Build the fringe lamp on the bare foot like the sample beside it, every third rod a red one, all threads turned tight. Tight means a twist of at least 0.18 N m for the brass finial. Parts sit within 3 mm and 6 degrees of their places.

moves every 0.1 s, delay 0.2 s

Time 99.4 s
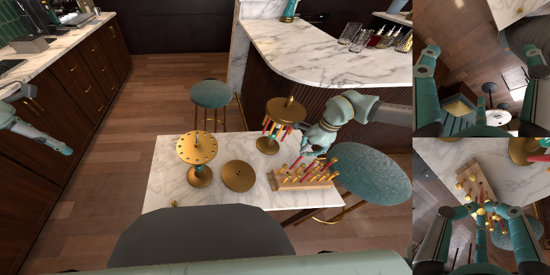C549 R603625343500600500584500554013t500486646i513507646m486508646e634544284 L396574302500600500600500507142t500582647i571459647m429459647e358534246

R480425499
R474427499
R467430499
R461433499
R454437498
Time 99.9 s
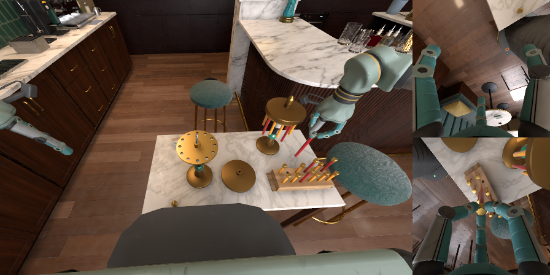C549 R595597343500600500584500554013t500486646i513507646m486508646e633533283 L396574302500600500600500507142t500582647i571459647m429459647e358534246

R449442498
R443449498
R438455499
R434461499
R431466499
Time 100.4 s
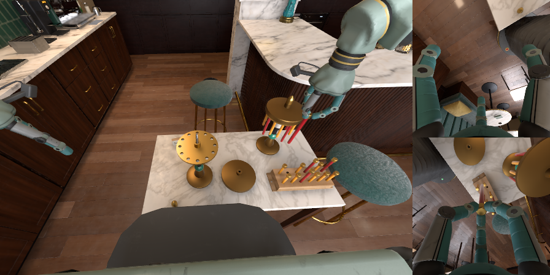C549 R575575343500600500584500554013t500486646i513507646m486508646e623520291 L396574302500600500600500507142t500582647i571459647m429459647e358534246

R429472499i486492492m516492491e453474532
R427478499
R426483499
R425486498
R425489498
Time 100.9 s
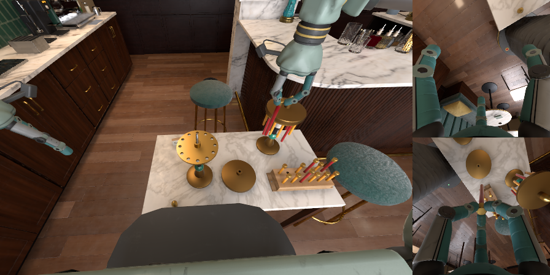C549 R548564343500600500584500554013t500486646i513507646m486508646e606510303 L396574302500600500600500507142t500582647i571459647m429459647e358534246

R424490498
R424491498
R424491499
R425491499
R425491499
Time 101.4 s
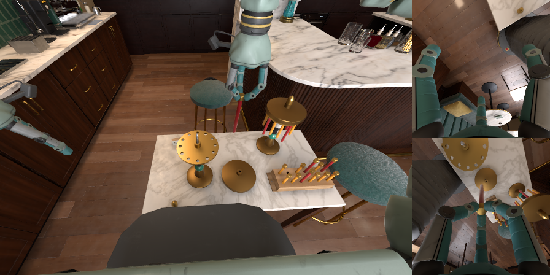C549 R518561343500600500584500554013t500486646i513507646m487508646e582505313 L396574302500600500600500507142t500582647i571459647m429459647e358534246

R425492498
R426495498i485494492m516490490
R428506498
R434520498
R448540499
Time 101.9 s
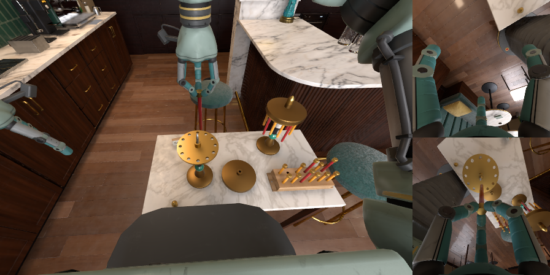C549 R489559343500600500584500554013t500486646i513507646m486508646e555504317 L396574302500600500600500507142t500582647i571459647m429459647e358534246

R464553499
R481556499
R492548499
R499531498
R501516498
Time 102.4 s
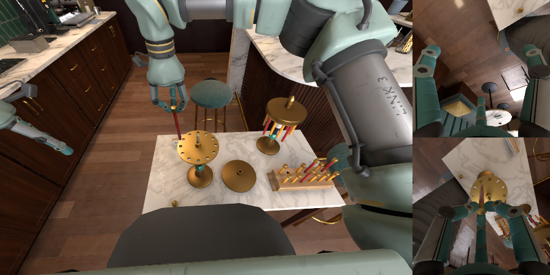C549 R475577343500600500584500554013t500486646i513507646m486508646e543515322 L397574302500600500600500507142t500582647i571459647m429459647e359534246

hold
hold
hold
hold
hold
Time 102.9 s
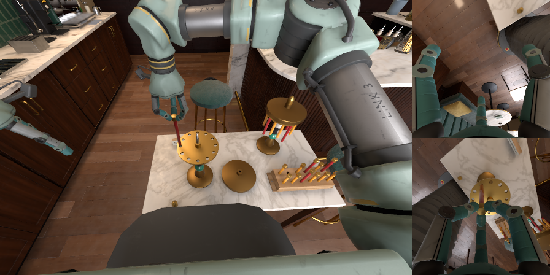C549 R474581343500600500584500554013t500486646i513507646m486508646e542518323 L397574302500600500600500507142t500582647i571459647m429459647e359534246

hold
R503498498
R503498498
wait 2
R502499499
Ri485495493
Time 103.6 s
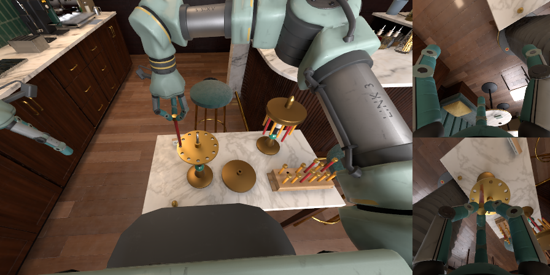C549 R475581343500600500584500554013t500486646i513507646m486508646e543517323 L397574302500600500600500507142t500582647i571459647m429459647e359534246

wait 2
R501499499
R500501499
R499502499
R498504499
R498504499
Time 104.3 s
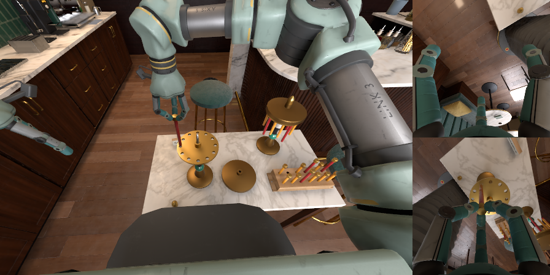C549 R475581343500600500584500554013t500487646i513507646m486508646e543518323 L397574302500600500600500507142t500582647i571459647m429459647e358534246

R499505499
R501505498
R502506498
R502505498
R501498499
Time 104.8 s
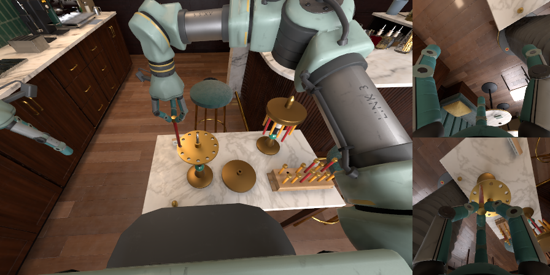C549 R474584343500600500584500554013t500487646i513507646m486508646e542519324 L397574302500600500600500507142t500582647i571459647m429459647e359534246

R501497499
hold
hold
hold
hold
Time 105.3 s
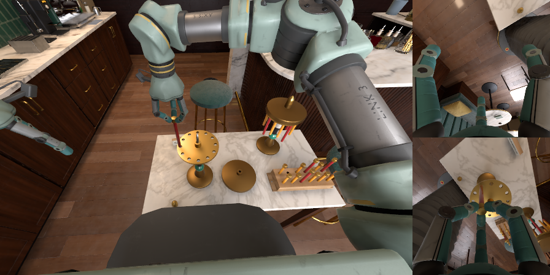C549 R474584343500600500584500554013t500487646i512507646m486508646e542519323 L397574302500600500600500507142t500582647i571459647m429459647e358534246

hold
R502500498
R502502498
R502503498
R502504498
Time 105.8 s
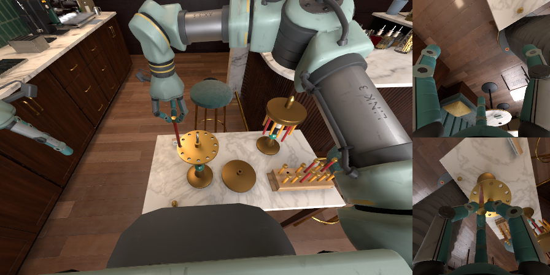C549 R474583343500600500584500554013t500487646i512507646m486508646e542519324 L397574302500600500600500507142t500582647i571459647m429459647e358534246

R501498499
R501498499
hold
Rm517491490
hold
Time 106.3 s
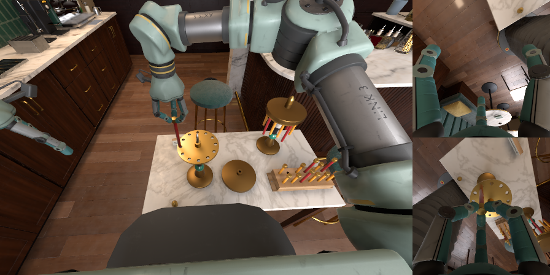C549 R474584343500600500584500554013t500487646i512508646m486508646e542519324 L397574302500600500600500507142t500582647i571459647m429459647e358534246

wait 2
R502500498
R502501499500501500500
R501503499
R501503499
R501499499500500500500
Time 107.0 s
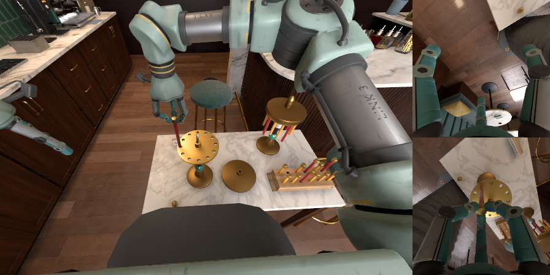C549 R474584343500600500584500554013t500487646i513508646m486508646e542519324 L397574302500600500600500507142t500582647i571459647m429459647e358534246

hold
hold
hold
hold
R502499498
R502498498
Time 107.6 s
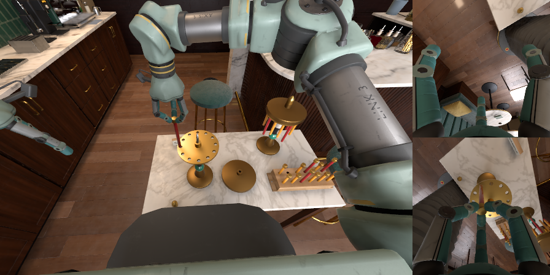C549 R474584343500600500584500554013t500487646i513508646m486508646e542519324 L397574302500600500600500507142t500582647i571459647m429459647e359534246

R502493498
R501489499
R501489499
hold
hold
R501497498
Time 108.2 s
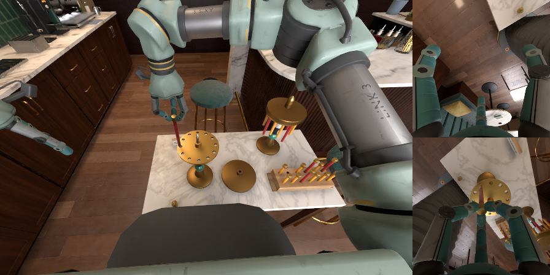C549 R474581343500600500584500554013t500487646i513508646m486508646e542518323 L397574302500600500600500507142t500582647i571459647m429459647e359534246

hold
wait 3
R502500499
R503502499
R504503499
R505504500t499510495
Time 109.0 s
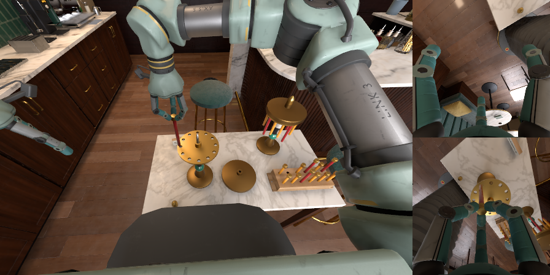C549 R474581343500600500584500554013t500487646i513508646m486508646e542518323 L397574302500600500600500507142t500582647i571459647m429459647e359534246

R504505499
R503506499
R502506499
R502505499
R502504499
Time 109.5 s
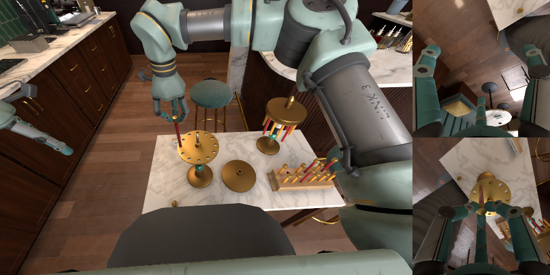C549 R475584343500600500584500554013t500487646i513508646m486508646e543519324 L397574302500600500600500507142t500582647i571459647m429459647e358534246

hold
Rt499510495i486494493
Rt499510495m518491490
hold
hold
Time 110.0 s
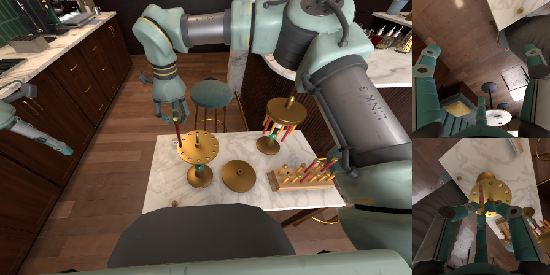C549 R475585343500600500584500554013t500487646i513507646m486508646e543520324 L397574302500600500600500507142t500582647i571459647m429459647e359534246

R501509498
R501521498
R501537498
R501547498
R500553498
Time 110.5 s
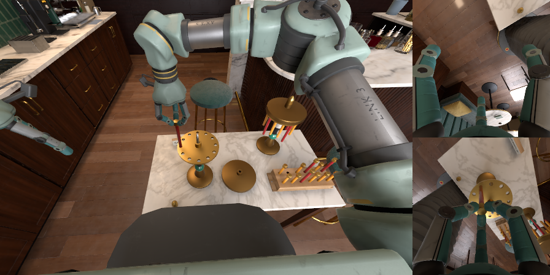C549 R475590343500600500584500554013t500487646i513507646m486508646e543523325 L397574302500600500600500507142t500582647i571459647m429459647e359534246

R501556498
R501553497
R501547497
R501536498
R501525498t499507496i489496494m514493492
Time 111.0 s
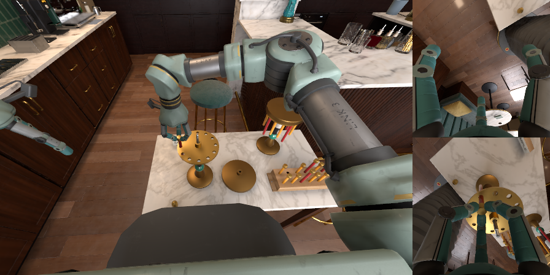C549 R475611342500600500584500554013t500487646i513507646m486508646e542536328 L397574302500600500600500507142t500582647i571459647m429459647e359534246

R501514499t500503499i496498499m505498498
R501507499t500499500i501500500m499500500
R501502499t500498500i502501500m498501500
Rt500497500i502502500m498501500
Rt500496500i503502500m497502500
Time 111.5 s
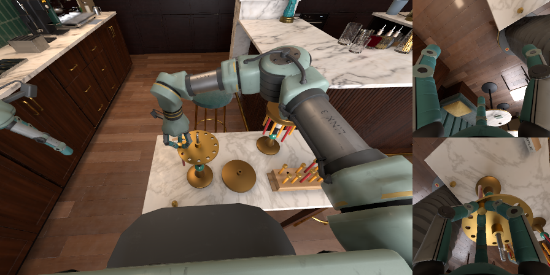C549 R474618343500600500584500554017t500485646i514508647m485509647e542541329 L397574302500600500600500507142t500582647i571459647m429459647e358534246

Rt500495500i504503500m496502500
Rt500496500i503502500m498501500
hold
R501496499
R502485499t500499500
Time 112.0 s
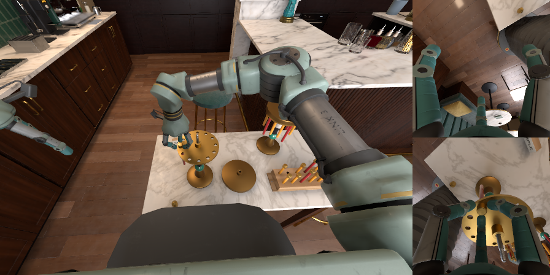C549 R474618342500600500584500554027t500479646i518511647m481511646e542541329 L397574302500600500600500507142t500582647i571459647m429459647e359534246

R502471499
R505453498
R510440497
R521435496
R534438495i501500500m499500500
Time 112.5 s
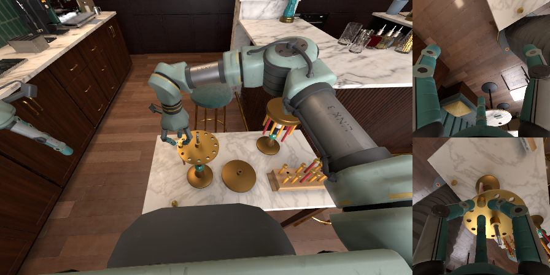C549 R475607342500600500584500554027t500478646i519511647m481511646e543533328 L397574302500600500600500507142t500582647i571459647m429459647e359534246

R549454494
R561471493
R569492493500500500500
R572506493
R571518493
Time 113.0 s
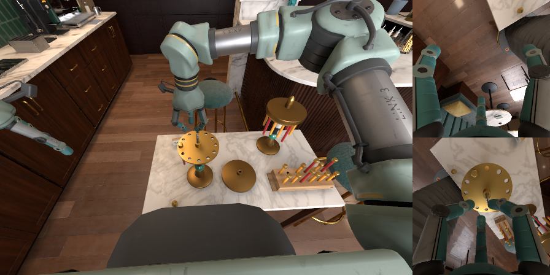C549 R493590341500600500584500554028t500478646i519511647m481511646e561521325 L397574302500600500600500507142t500582647i571459647m429459647e359534246

R570523492
R569527492
R569528492
R569528492
R569528492
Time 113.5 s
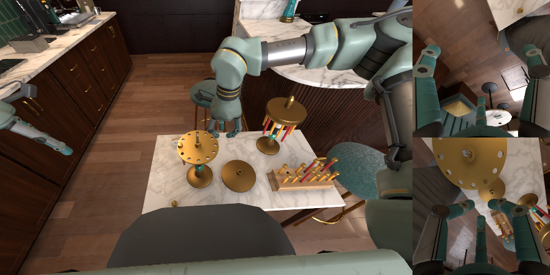C549 R519599339499600500584500554028t500478646i519511647m481511646e587526321 L396574302500600500600500507142t500582647i571459647m429459647e358534246

R570528493
R569528492
R569528493
R569528492
R569528493
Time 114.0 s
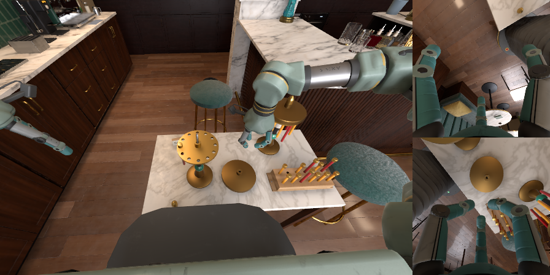C549 R546610337499600500584500554028t500478646i519511647m481511646e609533310 L396574302500600500600500507142t500582647i571459647m429459647e358534246

R569528492
R569528492
R569528492
R569528493
R569528493
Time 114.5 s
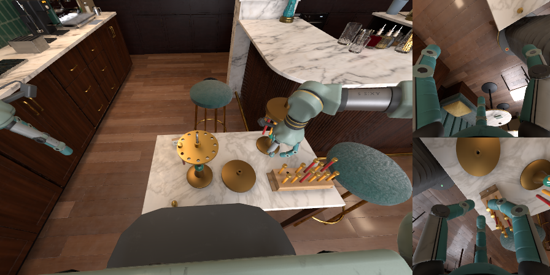C549 R572622335499600500584500554028t500478646i519511647m481511646e626540295 L396574302500600500600500507142t500582647i571459647m429459647e358534246

R569528493
R568528493
R568528492
R566527493
R558523493
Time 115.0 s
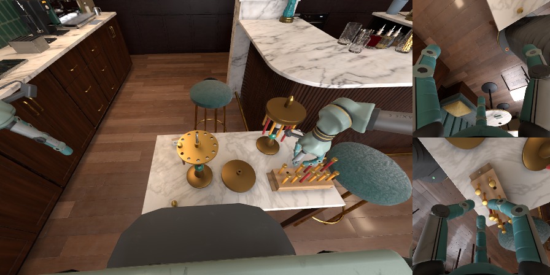C549 R598633333499600500584501554028t500478646i519511647m481511646e637547279 L396574302500600500600500507142t500582647i571459647m429459647e358534246

R547518494
R529511496
R515505498
R505501499
hold
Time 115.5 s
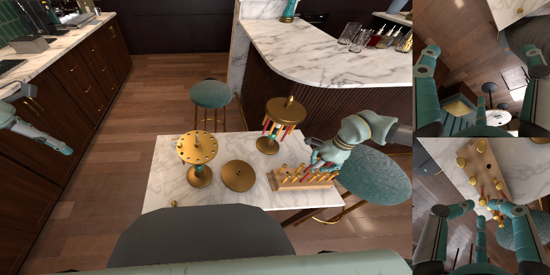C549 R615640331499600500584501554028t500478646i519511647m481511646e640551272 L396574302500600500600500507142t500582647i571459647m429459647e357534246

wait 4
R499498499
R498498499
hold
hold
R499499499
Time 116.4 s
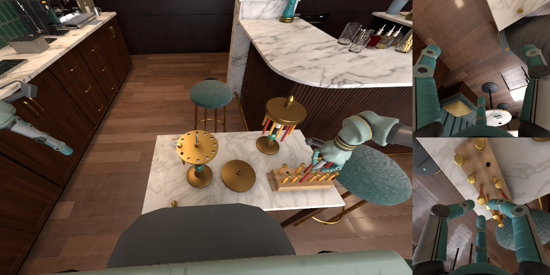C549 R615640331500600500584500554028t500478646i519511647m481511646e640551272 L396574302500600500600500507142t500582647i571459647m429459647e358534246

hold
hold
R500507499
R500515500t500503500i496498500m504498500
R500522500t500504500i495498500
R500524500t500504500i495498500m504498500
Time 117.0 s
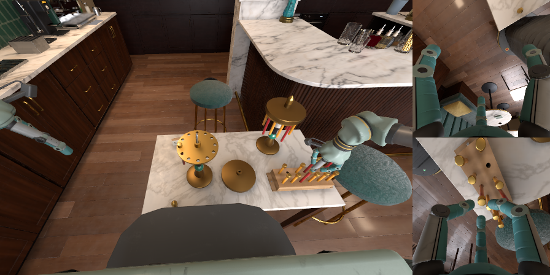C549 R615642331500600500584500554027t500479646i519511647m481511647e640551273 L396574302500600500600500507142t500582647i571459647m429459647e358534246

R500517500t500504501i495497500m504498500
Rt500504501i495497500m504498500
Rt500505500i495497500m504497500
Rt500503498i496498498m504498498
Rt500507496i490494494m510494495
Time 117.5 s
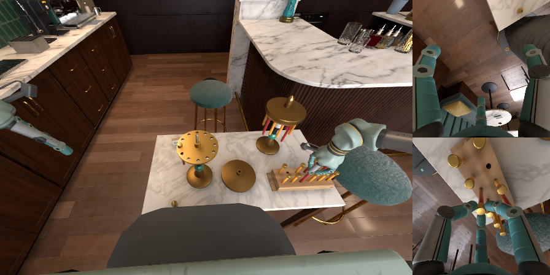C549 R615648332500600500584500554016t500484648i513508648m486508647e639553275 L396574302500600500600500507142t500582647i571459647m429459647e358534246

Rt500512493i485491489m515491490
Rt500513493i484490489m516491490
Ri485491490
R499497499i485491491
R499485499
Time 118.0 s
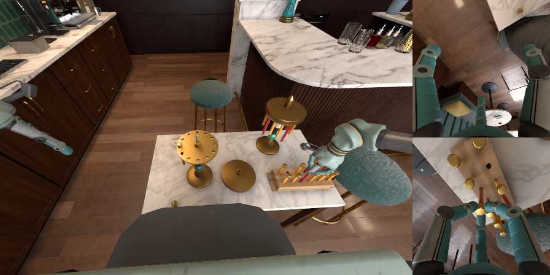C549 R615649332500600500584500554013t500485646i512507646m487508646e638553275 L396574302500600500600500507142t500582647i571459647m429459647e358534246

R499470499
R499450499
R498436499
R494427500
R488425502
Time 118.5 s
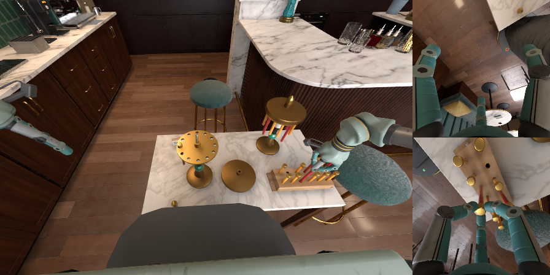C549 R615637332500600500584500554013t500485646i512507646m487508646e640550271 L396574302500600500600500507142t500582647i571459647m429459647e357534246

R479426504
R470430506
R460436508
R452442511
R444450513
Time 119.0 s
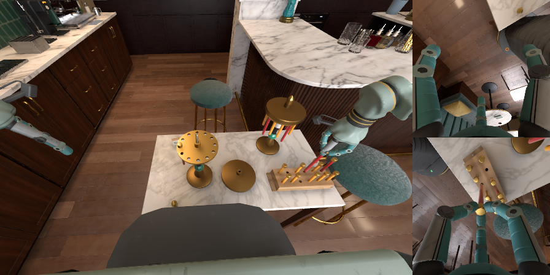C549 R607610334500600501584500554013t500485646i512507646m487508646e640543271 L396574302500600500600500507142t500582647i571459647m429459647e357534246

R438458514
R433466514
R430472515e465474549
R429476516e461475549
R428477516
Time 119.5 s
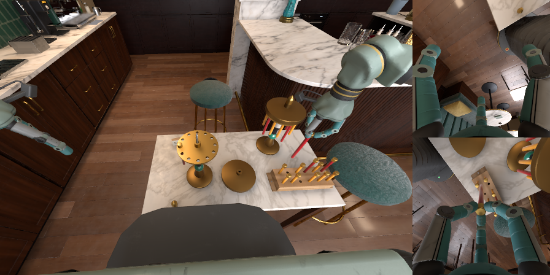C549 R584594339500600500584500554013t500485646i512507646m487508646e631533287 L396574302500600500600500507142t500582647i571459647m429459647e358534246

R428477516
R428478516
R428478516
R428478516
R429478516
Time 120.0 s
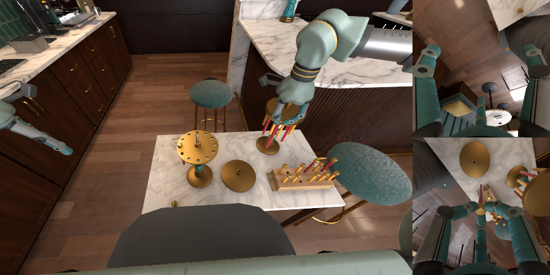C549 R556585346500600500584500554013t500485646i512507646m487508646e613524304 L396574302500600500600500507142t500582647i571459647m429459647e358534246

R429478516
R429478516
R429478516
R429478516
R429478516
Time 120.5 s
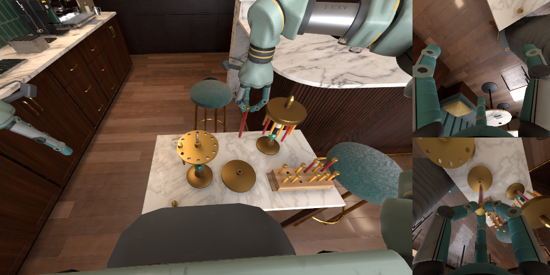C549 R528577352500600500584500554013t500485646i512507646m487508646e589518317 L396574302500600500600500507142t500582647i571459647m429459647e358534246

R429478516
R430481515
R436496514
R444514512
R462530508m515490491
